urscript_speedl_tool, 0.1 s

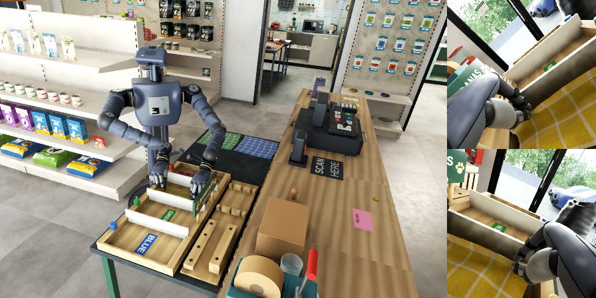R -250 862 1124, 18 88 -44, -31 -38 -87, 0, tips 15 34 125, 19 47 124, 6 45 63, -10 43 56, -22 42 51. L -92 863 1070, -10 93 -36, 31 37 87, 0, tips 14 -39 126, 23 -49 125, 8 -50 126, -10 -43 56, -22 -42 51. Base. Camera 929, 3 49 87, 100 -5 0

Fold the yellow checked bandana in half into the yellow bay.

speedl(in_tool([0.007, 0.015, -0.024, 0.04, 0.07, 0.04]), a=5) # right
rq_move(254) # right
set_thumb([0.000, 0.000, 0.000]) # right
set_index([0.000, 0.000, 0.000]) # right
set_middle([0.000, 0.000, 0.000]) # right
set_ring([0.000, 0.000, 0.000]) # right
set_little([0.000, 0.000, 0.000]) # right
speedl(in_tool([-0.008, -0.015, -0.026, 0.00, 0.00, 0.00]), a=5) # left
rq_move(255) # left
set_thumb([0.000, 0.000, 0.000]) # left
set_index([0.000, 0.000, 0.000]) # left
set_middle([0.000, 0.000, 0.000]) # left
set_ring([0.000, 0.000, 0.000]) # left
set_little([0.000, 0.000, 0.000]) # left
set_base([0.000, 0.000, 0.00])
